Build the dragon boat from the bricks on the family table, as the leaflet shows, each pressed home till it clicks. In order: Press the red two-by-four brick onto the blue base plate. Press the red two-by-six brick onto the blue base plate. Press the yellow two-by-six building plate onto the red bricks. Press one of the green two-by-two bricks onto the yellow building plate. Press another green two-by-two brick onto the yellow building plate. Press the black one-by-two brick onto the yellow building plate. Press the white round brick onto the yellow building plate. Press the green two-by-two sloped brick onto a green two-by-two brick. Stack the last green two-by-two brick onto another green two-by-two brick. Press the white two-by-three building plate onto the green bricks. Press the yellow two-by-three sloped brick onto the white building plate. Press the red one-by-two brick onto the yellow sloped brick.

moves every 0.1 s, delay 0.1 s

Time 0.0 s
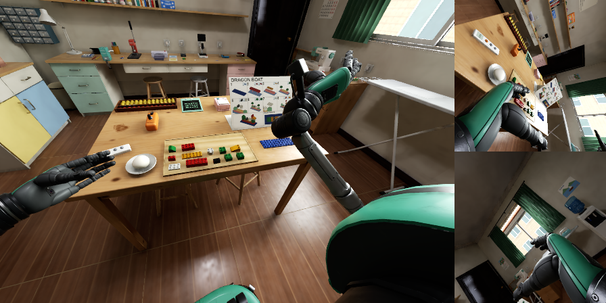C542 R564520363512483598592464483096t515488623i521606624m504606625r487607622l472604602e592587281 L427570315590488541535464414096t515512623i521394624m504394625r487393622l472396602e427604204 E474535

hold
Rm500498500
Ri498500500m500481499r500489501l500498501
Ri496500500m500456485r500458494l502476507
Ri495500500m502445462r502437467l506446496
Rm502459456r503449447l507439468
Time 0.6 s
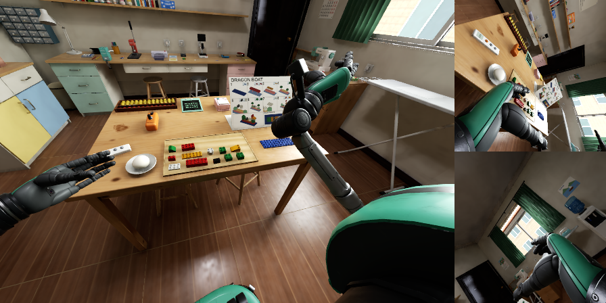C542 R564520363512483598592464483086t515488623i518605624m504573618r487577620l473589608e592587281 L427570315590488541535464414096t515512623i521394624m504394625r487393622l472396602e427604204 E474535

Ri498500500m502482469r502476456l505461455
Rr501496479l501489465
Rm500499494l500501483
Rm500500495r500500498
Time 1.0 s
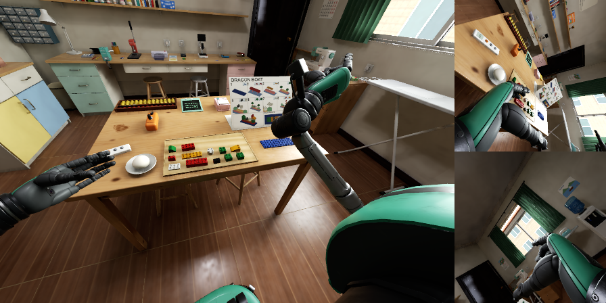C542 R564520363512483598592464483072t515488623i516605624m506544579r490539571l479538566e592587281 L427570315590488541535464414096t515512623i521394624m504394625r487393622l472396602e427604204 E474535

Rr500501496 B502500499
B506498496
Rr500500498 B512496491
Rr500500499 B518494487
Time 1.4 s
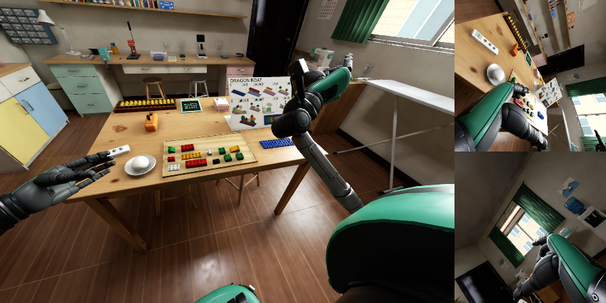C541 R564519363512483598592464483072t515488623i516605624m506544574r490540567l478539560e592587282 L427570315590487541535464413096t515512623i521394624m504394625r487393622l472396602e427604204 E474535

B523493483
B528492480
B532490477
B536488474
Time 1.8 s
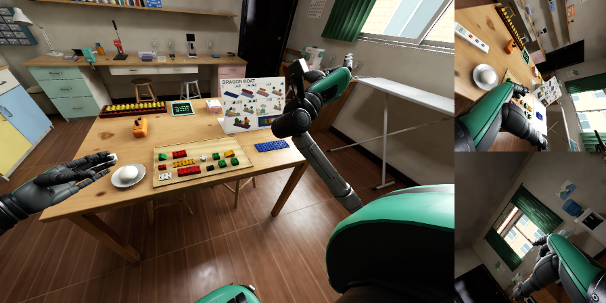C542 R564520363512483598592464483072t515488623i516605624m506544574r490540566l478539560e592587281 L427570315590488541535464414096t515512623i521394624m504394625r487393622l472396602e427604202 E474535

B539487472
B541487470
B543487469
B543486469
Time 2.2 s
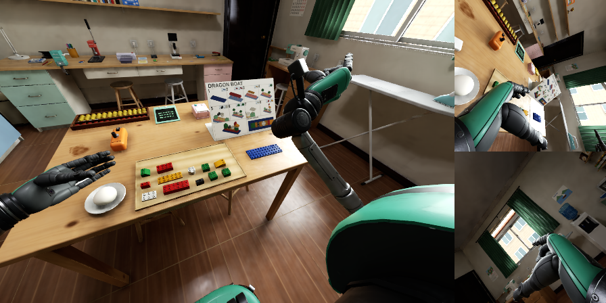C542 R564520363512483598592464483072t515488623i516605624m506544574r490540566l478539560e591587280 L427570315590488541535463414096t515512623i521394624m504394625r487393622l472396602e427604200 E474535

B543486470
R501500500 B541487470
B540487471
B537488473
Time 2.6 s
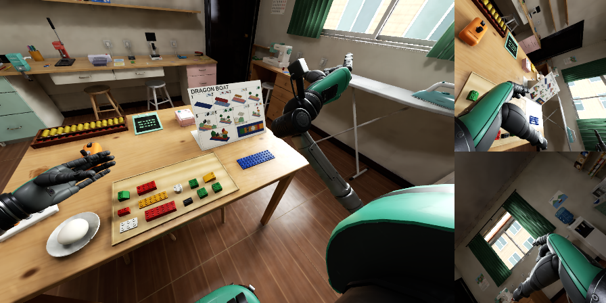C542 R564520363512483598592464483072t515488623i516605624m506544574r490540566l478539560e592587281 L427570315590488541535463414096t515512623i521394624m504394625r487393622l472396602e427604204 E474535

B533490476
B529491479
B525492482
B520494486
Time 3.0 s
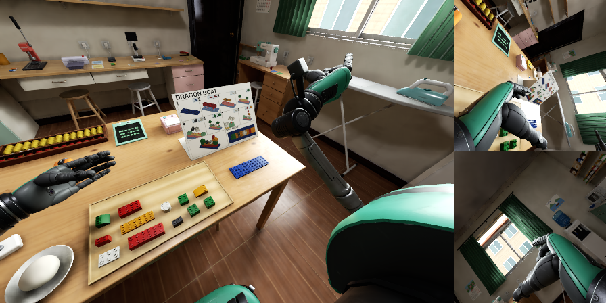C542 R564520363512483598592464483072t515488623i516605624m506544574r490540566l478539560e592587280 L427571315590488541535463414096t515512623i521394624m504394625r487393622l472396602e427604202 E474535

B514496490
B508498494
hold
hold
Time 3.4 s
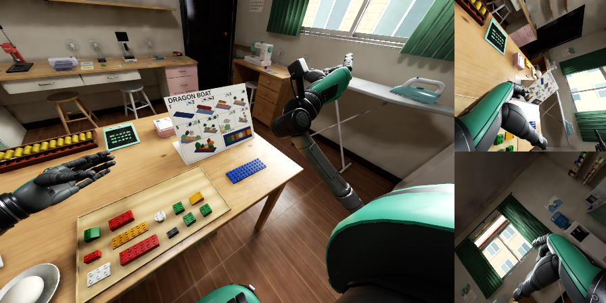C542 R564520363512483598592464483072t515488623i516605624m506544574r490540566l478539560e592587281 L427571315590488541535463414096t515512623i521394624m504394625r487393622l472396602e427604203 E474535

hold
hold
hold
hold
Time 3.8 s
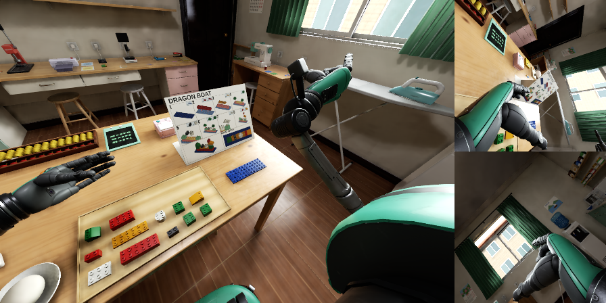C542 R564520363512483598592464483072t515488623i516605624m506544574r490540566l478539560e592587282 L427570315590488541535464414096t515512623i521394624m504394625r487393622l472396602e427604204 E474535

hold
hold
E506502
E526511
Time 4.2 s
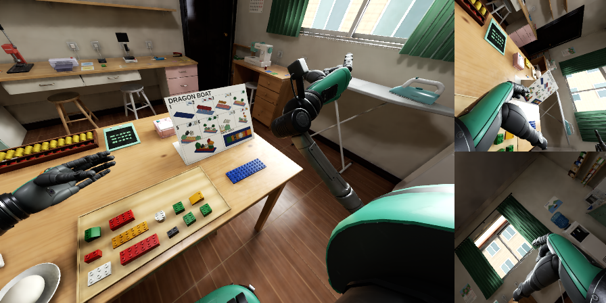C542 R564520363512483598592464483072t515488623i516605624m506544574r490540566l478539560e592587281 L427570315590488541535464414096t515512623i521394624m504394625r487393622l472396602e427604204 E474535

E555523
E579532
E585534
E567527
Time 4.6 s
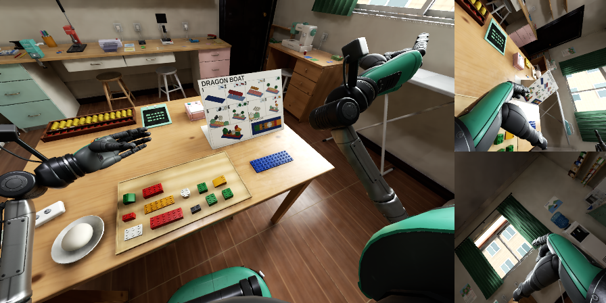C548 R593518346534483593585464462072t515488623i516605624m506544574r490540566l478539560e601585260 L449568331597488520514464408096t515512623i521394624m504394625r487393622l472396602e423602223 E488540

hold
hold
hold
hold
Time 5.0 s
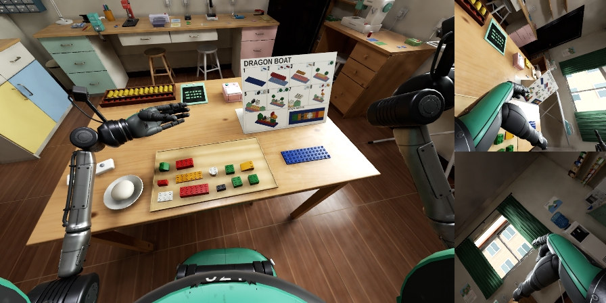C552 R612516329550483585577464448072t515488623i516605624m506544574r490540566l478539560e605583243 L467567339599488502497463407096t515512623i521394624m504394625r487393622l472396602e423600237 E498544

hold
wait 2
Rt500505501i500495501 L491495499
Rt500511501i500490501 L481490499
Rt500512501i500489501 L471485499
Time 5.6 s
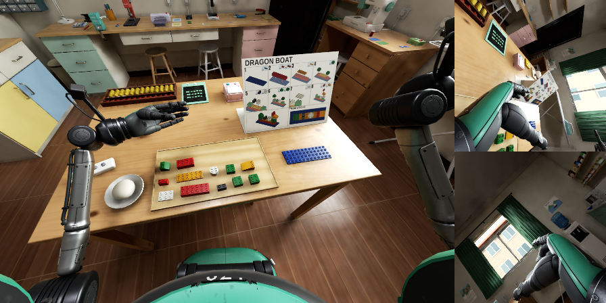C552 R613516328550483585577464447067t515491624i516602625m506544574r490540566l478539560e605583242 L465566339599488502497463407096t515512623i521394624m504394625r487393622l472396602e422600238 E498544

Rt500513500i500487500 L464482499
Rt500512500i500487500 L461480499
Rt500513500i500487500 L462480499
Rt500513500i500487500 L466482499
